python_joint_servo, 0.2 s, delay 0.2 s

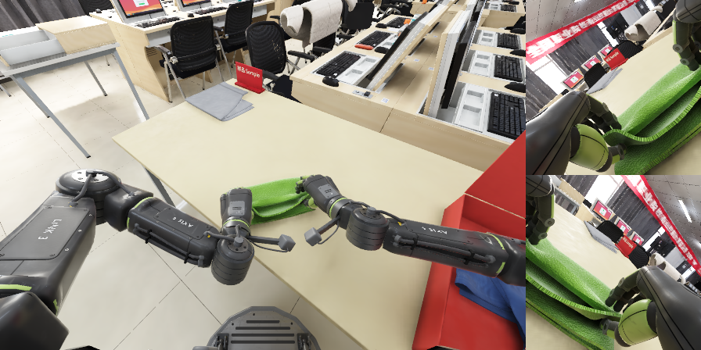R joints 48 57 -80 131 -6 -52 77, 448 -117 36, 44 19 -88, 81 33 48, 17, tips 15 31 125, 21 62 125, 4 63 125, -13 63 122, -28 65 109. L joints 71 23 -110 130 -2 -110 109, 410 48 37, 48 3 -88, -88 -5 -48, 17, tips 15 -31 124, 21 -62 125, 4 -63 125, -13 -63 121, -27 -65 110. Torso joints 337. Base. Head 0 49. Camera 100 -1 524, 66 0 -75, 0 -100 0
right.servo_j([0.840, 1.000, -1.397, 2.290, -0.109, -0.914, 1.340])
right.gripper.move(0.017)
right.move_thumb(0.015, 0.031, 0.125)
right.move_index(0.021, 0.062, 0.125)
right.move_middle(0.004, 0.063, 0.125)
right.move_ring(-0.013, 0.063, 0.122)
right.move_little(-0.028, 0.065, 0.109)
left.servo_j([1.234, 0.401, -1.920, 2.277, -0.039, -1.918, 1.902])
left.gripper.move(0.017)
left.move_thumb(0.015, -0.031, 0.124)
left.move_index(0.021, -0.062, 0.125)
left.move_middle(0.004, -0.063, 0.125)
left.move_ring(-0.013, -0.063, 0.121)
left.move_little(-0.027, -0.065, 0.110)
torso.move(0.337)
base.move(0.000, 0.000, 0.000)
head.move(0.001, 0.849)

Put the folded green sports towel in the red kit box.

right.servo_j([0.867, 1.041, -1.404, 2.372, -0.019, -0.963, 1.298])
right.gripper.move(0.024)
right.move_thumb(0.015, 0.028, 0.125)
right.move_index(0.021, 0.067, 0.125)
right.move_middle(0.004, 0.067, 0.125)
right.move_ring(-0.013, 0.067, 0.122)
right.move_little(-0.028, 0.069, 0.109)
left.servo_j([1.240, 0.377, -1.865, 2.334, 0.071, -1.968, 1.886])
left.gripper.move(0.023)
left.move_thumb(0.015, -0.028, 0.124)
left.move_index(0.021, -0.066, 0.125)
left.move_middle(0.004, -0.067, 0.125)
left.move_ring(-0.013, -0.067, 0.121)
left.move_little(-0.027, -0.069, 0.110)
torso.move(0.336)
head.move(0.001, 0.847)
